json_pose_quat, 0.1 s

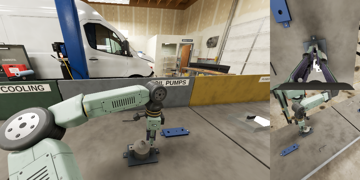R 552 -149 90, -1 0 -100, -97 22 0, 8. Base. Camera 248 -16 464, 92 -16 -35, -17 -98 0
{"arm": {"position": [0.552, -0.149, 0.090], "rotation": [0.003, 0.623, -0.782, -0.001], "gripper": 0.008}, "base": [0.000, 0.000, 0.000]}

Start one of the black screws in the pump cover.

{"arm": {"position": [0.553, -0.149, 0.086], "gripper": 0.000}}
